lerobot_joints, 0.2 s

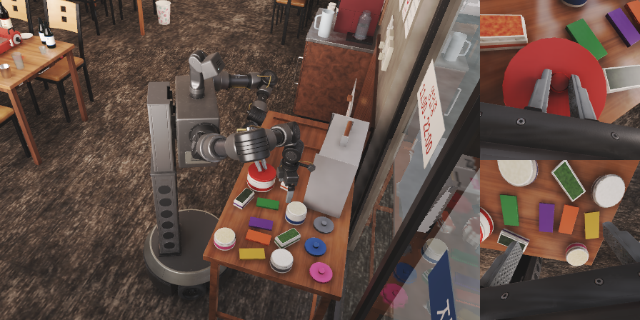R joints -22 131 28 130 -63 28 154, 384 -395 301, 0 0 -100, 0 -100 0, 110. L joints 85 15 -116 131 -25 -48 -66, 376 -51 100, 28 -65 -70, -88 -46 7, 24. Torso joints 697. Base. Camera -28 -1447 1411, 15 74 -66, 99 -14 7
{"right_j1.pos": -21.7, "right_j2.pos": 131.4, "right_j3.pos": 27.7, "right_j4.pos": 129.7, "right_j5.pos": -63.3, "right_j6.pos": 28.1, "right_j7.pos": 154.4, "right_grip.pos": 100, "left_j1.pos": 85.1, "left_j2.pos": 15.1, "left_j3.pos": -116.5, "left_j4.pos": 130.6, "left_j5.pos": -24.7, "left_j6.pos": -47.5, "left_j7.pos": -65.6, "left_grip.pos": 22, "t1.pos": 696.7, "forward.pos": 0.0, "left.pos": 0.0, "turn_left.pos": 0.0}

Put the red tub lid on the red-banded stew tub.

{"right_j1.pos": -21.6, "right_j2.pos": 131.4, "right_j3.pos": 27.6, "right_j4.pos": 129.7, "right_j5.pos": -63.4, "right_j6.pos": 28.1, "right_j7.pos": 154.4, "right_grip.pos": 100, "left_j1.pos": 85.2, "left_j2.pos": 13.1, "left_j3.pos": -117.2, "left_j4.pos": 130.9, "left_j5.pos": -26.3, "left_j6.pos": -50.7, "left_j7.pos": -64.4, "left_grip.pos": 0, "t1.pos": 696.7, "forward.pos": 0.0, "left.pos": 0.0, "turn_left.pos": 0.0}
